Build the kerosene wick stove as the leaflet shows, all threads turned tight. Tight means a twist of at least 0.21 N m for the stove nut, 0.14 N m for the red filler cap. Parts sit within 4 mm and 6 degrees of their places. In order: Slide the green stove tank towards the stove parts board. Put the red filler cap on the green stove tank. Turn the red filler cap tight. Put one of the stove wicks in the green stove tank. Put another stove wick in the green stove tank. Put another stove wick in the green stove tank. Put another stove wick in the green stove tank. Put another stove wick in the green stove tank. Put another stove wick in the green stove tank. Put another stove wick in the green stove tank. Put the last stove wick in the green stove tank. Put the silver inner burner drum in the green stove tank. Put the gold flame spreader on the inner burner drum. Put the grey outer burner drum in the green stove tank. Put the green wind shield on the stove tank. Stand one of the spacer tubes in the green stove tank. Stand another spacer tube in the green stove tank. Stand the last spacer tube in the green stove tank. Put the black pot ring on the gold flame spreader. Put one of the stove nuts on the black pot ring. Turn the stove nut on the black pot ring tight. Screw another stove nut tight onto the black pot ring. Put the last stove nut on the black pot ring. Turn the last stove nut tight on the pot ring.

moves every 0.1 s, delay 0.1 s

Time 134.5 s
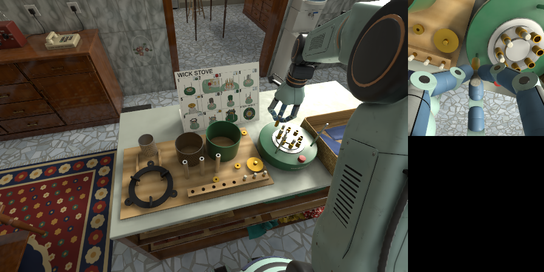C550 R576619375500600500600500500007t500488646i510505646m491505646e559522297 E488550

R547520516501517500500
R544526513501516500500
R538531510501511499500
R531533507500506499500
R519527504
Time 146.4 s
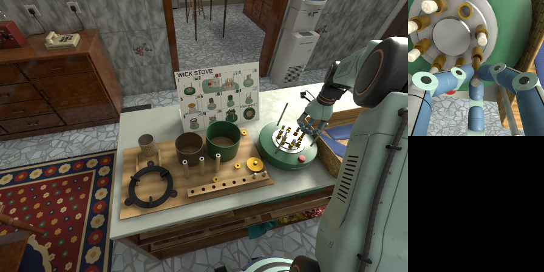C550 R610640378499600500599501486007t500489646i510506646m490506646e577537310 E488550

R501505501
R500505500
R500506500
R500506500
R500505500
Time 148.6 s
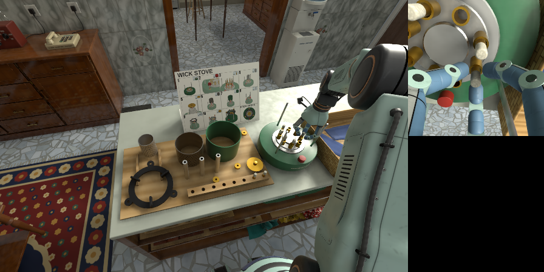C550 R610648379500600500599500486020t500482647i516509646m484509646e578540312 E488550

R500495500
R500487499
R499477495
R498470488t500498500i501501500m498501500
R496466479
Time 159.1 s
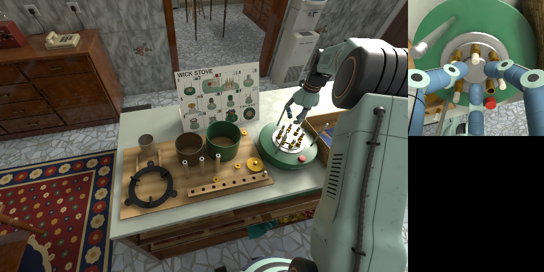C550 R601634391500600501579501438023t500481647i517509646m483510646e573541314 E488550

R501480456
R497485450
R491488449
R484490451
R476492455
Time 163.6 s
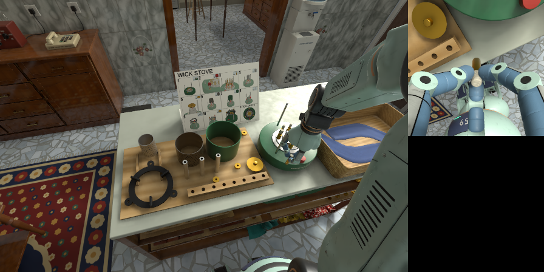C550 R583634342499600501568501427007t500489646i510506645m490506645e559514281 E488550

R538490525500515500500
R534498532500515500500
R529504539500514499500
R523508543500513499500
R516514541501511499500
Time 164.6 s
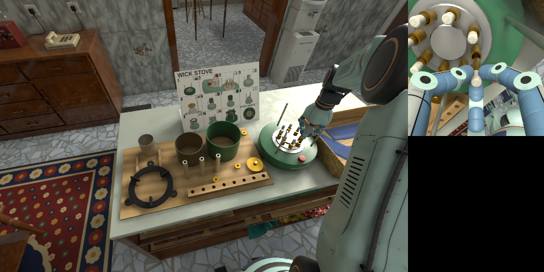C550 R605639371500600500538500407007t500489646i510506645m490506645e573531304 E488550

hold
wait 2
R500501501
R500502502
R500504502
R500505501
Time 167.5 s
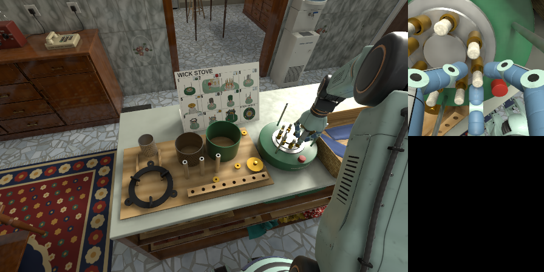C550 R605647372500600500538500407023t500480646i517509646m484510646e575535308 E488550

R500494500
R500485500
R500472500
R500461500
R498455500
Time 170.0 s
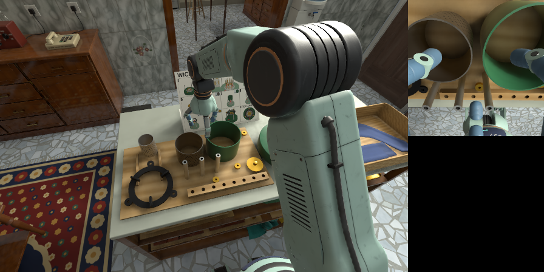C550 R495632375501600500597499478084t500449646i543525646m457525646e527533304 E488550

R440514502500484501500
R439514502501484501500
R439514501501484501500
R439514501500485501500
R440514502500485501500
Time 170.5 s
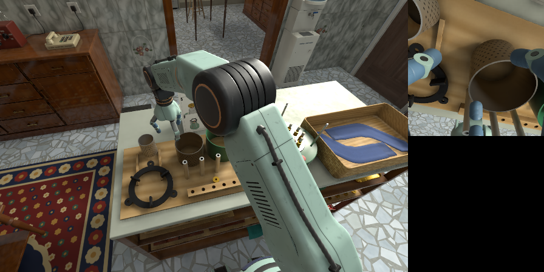C550 R465639376501600500600499505084t500449646i543525646m457525646e513545309 E488550

R447513502500488501500
R454511501500492501500
R466508501
R478505501501499501500
R489502501
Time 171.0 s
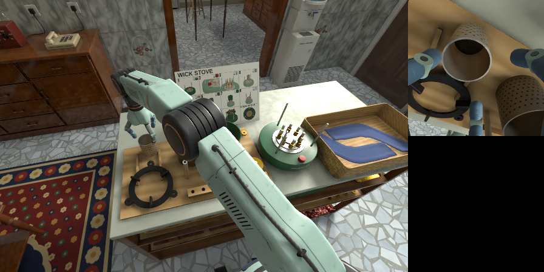C550 R441645376500600500598500521084t500449646i543525646m457525646e497567312 E488550

R496501500500500500500
hold
hold
R501505498
R501510496
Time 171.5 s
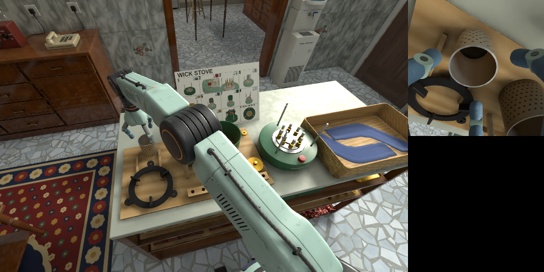C550 R438645376500600500598500521084t500449646i543525646m457525646e495571312 E488550

R500516497
R500519498t500505500i496497500m504497500
R500517499
R500512500t500505500i496497500m504497500
R500506500t500505500i496498500m504498500
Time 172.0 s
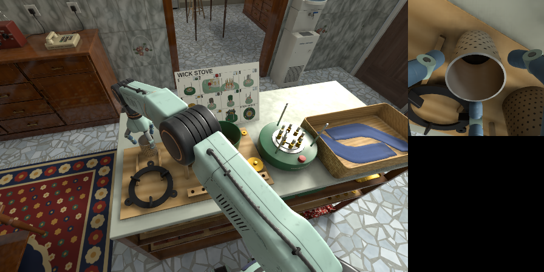C550 R439654375500600500598500521077t500453646i541523646m460523646e495572312 E488550

Rt500505500i496498500m505498500
Rt500505500i496498500
Rt500505500i496498500m504498500
Rt500505500i496498500m504497500
Rt500505500i496498500m504497500
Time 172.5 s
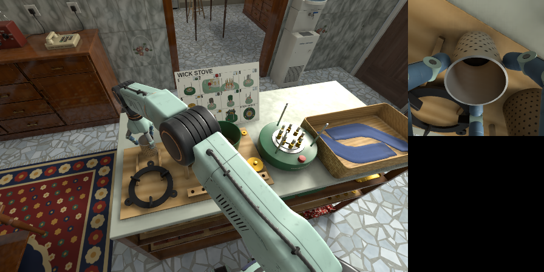C550 R439655375500600500598500521065t500460647i536521646m465520647e495573312 E488550

Rt500502500i498498500m502498500
Rt500506498i492495498m508495498
Rt500510497i487492496m513492496
R500499500t500511497i485491496m515491496
R501491500m514492496
R504480500
R512468501
R521459501500499500500
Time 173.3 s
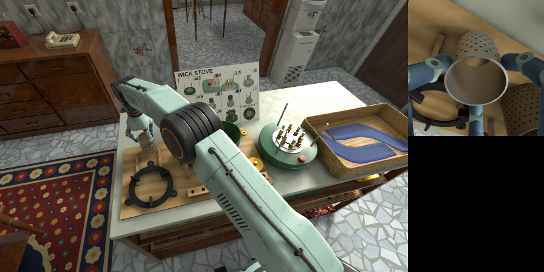C550 R440649375500600500598500521062t500462646i534520646m466519646e496570312 E488550

R531452501
R538450501500499500500
R540452502500499500500
R538460501
R538474501500498499500
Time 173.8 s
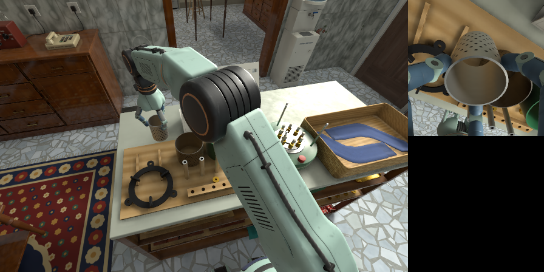C550 R458624376499600501597501522062t500462646i534520646m466519646e508548308 E488550

R542486502
R551493502499498500500
R560495502499498500500
R566496503500498500500
R567497503500498499500
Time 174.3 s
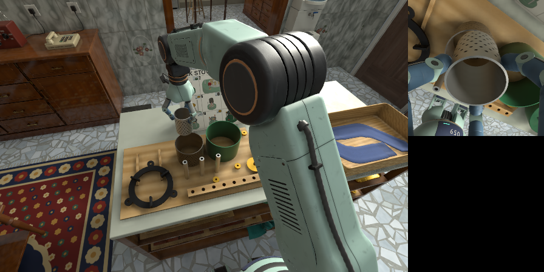C550 R486618377499600500597501526062t500462646i534520646m466519646e523533303 E488550

R566498502500498499500
R565500502500498499500
R566500502500498500500
R567500502499498500500
R566500502500498499500
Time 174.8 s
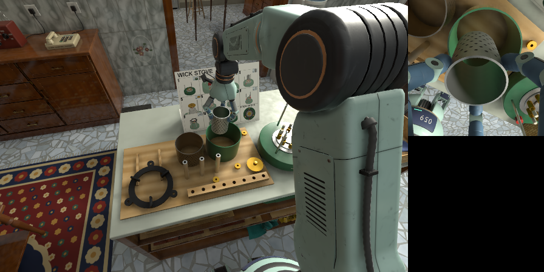C550 R522617378499600501595501530062t500462646i534520646m466519646e539525299 E488550

R566501503500497499500
R566501503
R566501502500498499500
R566501502500498499500
R565501502500498499500
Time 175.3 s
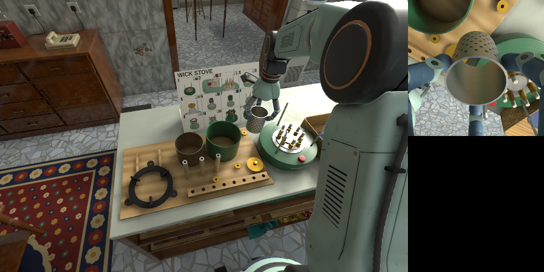C550 R562618379499600501594501534062t500462646i534520646m466519646e555524299 E488550

R565501503500498499500
R564503503500498500500
R556507502500498500500
R547511501
R532510501
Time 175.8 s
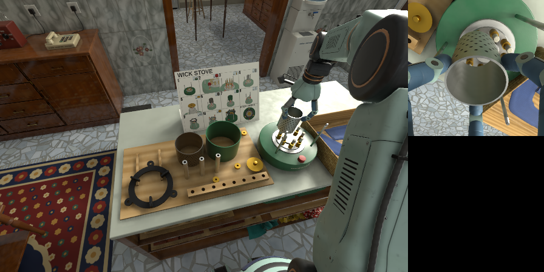C550 R591620380499600501593501537062t500462646i534520646m466519646e565527302 E488550

R519507501
R509504500
R503501500500500499500
hold
hold
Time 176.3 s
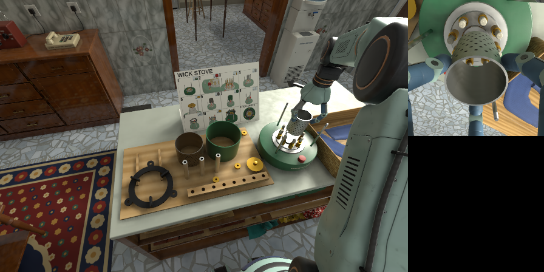C550 R599623380500600501593500538062t500462646i534520646m466519646e570530305 E488550

hold
R499501500
R499502499
R499507499
R499512500
R500518500
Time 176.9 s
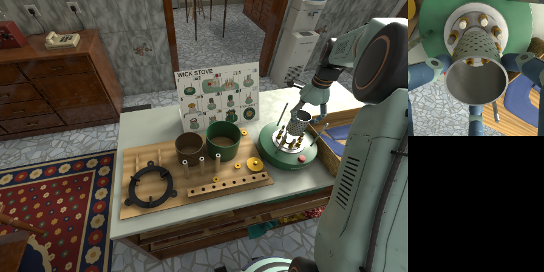C550 R599624380500600501593500538062t500462646i534520646m466519646e570530305 E488550

R500521500
R500523500
R500522500
R500517500
R499512499i487493496m514493496
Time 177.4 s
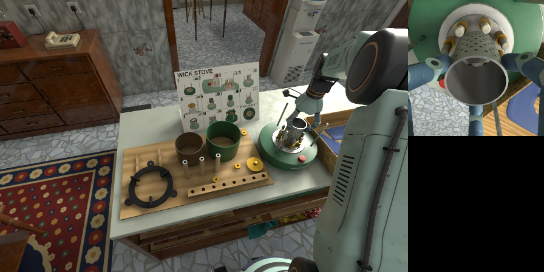C550 R599637380500600500593500538062t500462646i534520646m466519646e571535309 E488550

R500506500
hold
R500500500
hold
Rt500508498i490495498m511495498
Rt500503499i496498499m504498499
Rt500499500i501500500m499500500
Rt500497500i503502500m497501500
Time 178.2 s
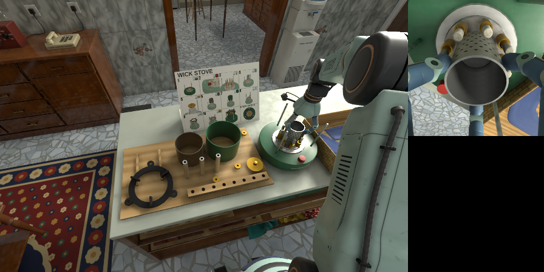C550 R599639380500600501593500538064t500461646i535520646m466520646e571535309 E488550

Rt500495500i504502500m496502500
Rt500490500i508505500m492505500
Rt500492500i506504500m493504500
hold
Rt500499500m498501500
hold
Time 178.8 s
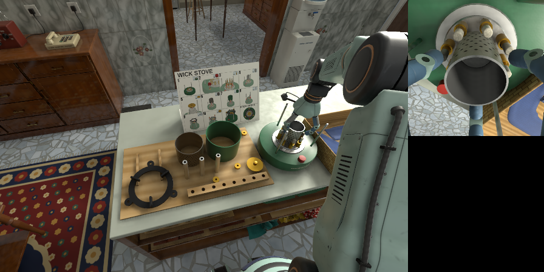C550 R599639380500600501593500538082t500451646i543525646m457525646e571535309 E488550

R500499500
R500492500
R499483499
R495472497500501500500
R490465494500502500500t500506500i495497500m505497500
R480461487500505500500t500512500i489494500m510494500
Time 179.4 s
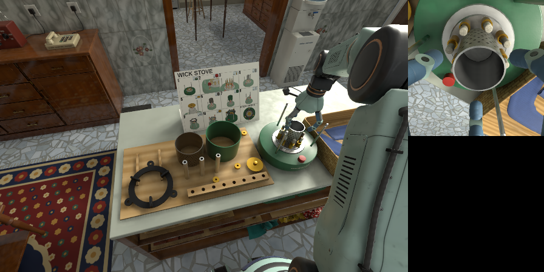C550 R597630379500600501593500537082t500451646i543525646m457525646e570532306 E488550

R472465481500507500500t500512500m510494500
R465473477500509500500t500512500i490494500m510494500
R462483476499510500500t500512500i490494500m510494500
R463496477499510500500t500512500i490494500m510494500
R467508479499509501500t500505500i491494500m510494500
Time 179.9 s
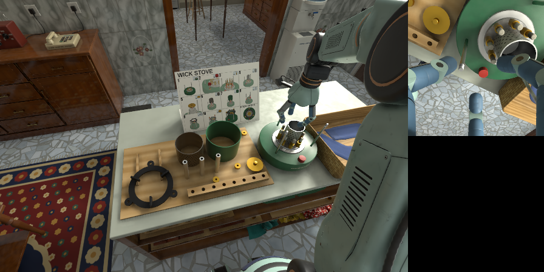C550 R580616368501600501598499522048t500469646i528516646m471516646e561520292 E488550

R473522482499508501500t500505500i496498500m504498500
R479535487500506500500i496498500m504498500
R483544489500504500500t500503499i498499499m503499499
R485548490500504501500t500506498i493496497m508496497
R484550490500504501500t500502500i499499500m502499500
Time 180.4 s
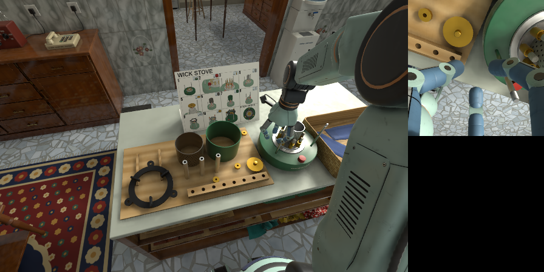C550 R567632360500600500600500510032t500476646i521512646m479512646e556518290 E488550

R485548490500504500500t500504499i495497499m505497498
R486545490500503500500t500497501i504502502m497501501
R488540491500502500500i502501501m497501501
R491529494
R494518496
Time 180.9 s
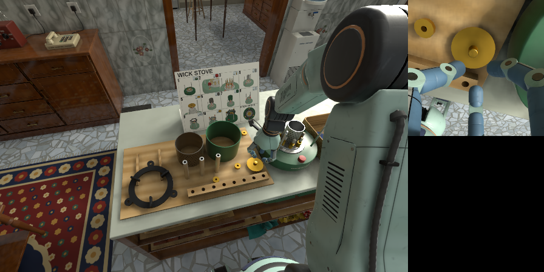C550 R560657355500600500600500504029t500477646i520511646m481511646e554525301 E488550

R497508498
R499502500
R500500500
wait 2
R500504503500501500500
R500510505
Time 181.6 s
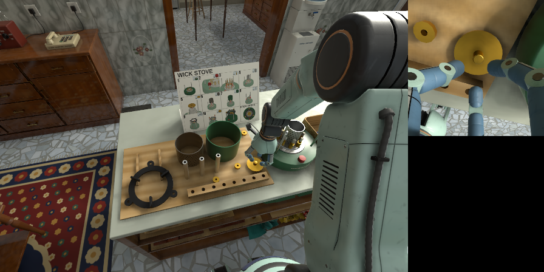C550 R559660355500600500600500504031t500476646i520512646m480511646e554527304 E488550

R500517504
R500520502t500504500i497498500m504498500
R500516501
R500510500
R500506500t500501500
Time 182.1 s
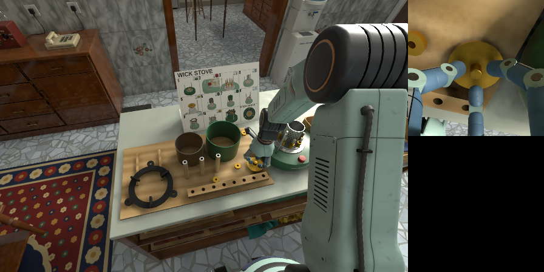C550 R559668356500600500600500503026t500479646i519511646m482510646e554533309 E488550

Rt500504499i494497498m506497498
Rt500501500i499500500m502499500
Rt500504499i495497498m506497498
Rt500503501i498499501m502499501
Rm502499501
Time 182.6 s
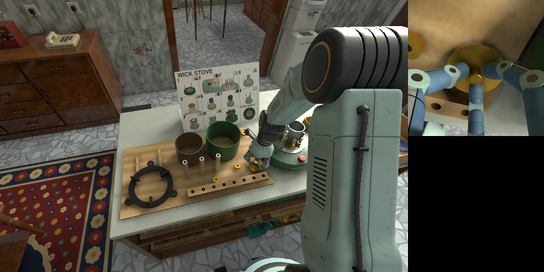C550 R559669356500600500600500503018t500482646i515509645m486508646e554534310 E488550

Rt500503501i499499502m502499502
Rt500499500i497498501m503498501
Ri496498500m500499500
Rt500503499i496498498m504497498
Rt500508497i492496495m509495495
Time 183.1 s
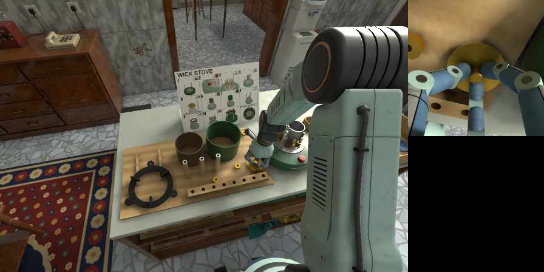C550 R559669356500600500600500503013t500483647i512507647m488506647e554533310 E488550

R500499500t500509497i492496495m510495495
R500491501
R500481502m509495495
R501469508
R501461515i492495495m510494494
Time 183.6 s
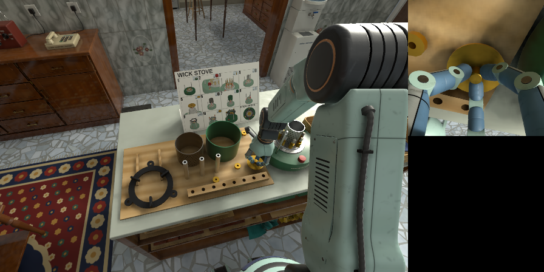C550 R559664357500600500600500503011t500486647i511507646m489507647e554530306 E488550

R502458523500499500500t500508496i491494494m511493493
R504460531500498500500t500509496i489493494m512493493
R508464537500497500500t500510495
R512468540500496500500m512493493
R519470539500496500500
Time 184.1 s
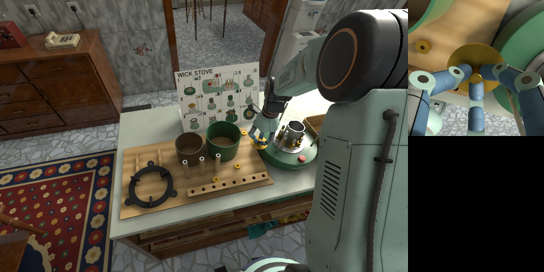C550 R562642373500600500600500507010t500486646i511507646m490506647e555528304 E488550

R526471534500495500500
R534471524500495500500
R539473514501495500500
R542481504501496500500
R542491496500497500500
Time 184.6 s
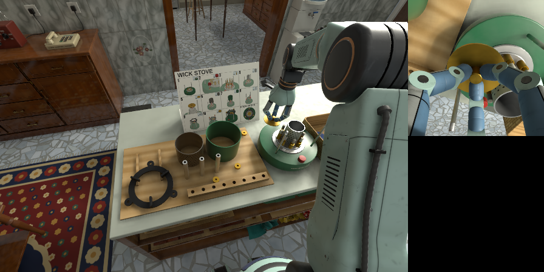C550 R576628386500600500599500515010t500486646i512507646m490507647e561531307 E488550

R541502490500497500500
R537508488500497500500
R528509489
R518506492
R508502495
